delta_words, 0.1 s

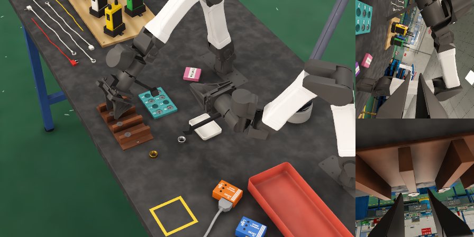R -189 1316 1316, -56 74 -36, 55 1 -83, 44. L 57 1180 1280, -48 -4 87, -9 -99 -9, 16. Camera 2207, 1 71 70, 100 -1 0

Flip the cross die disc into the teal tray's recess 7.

R left 1 away 1 tipaway 0 L right 0
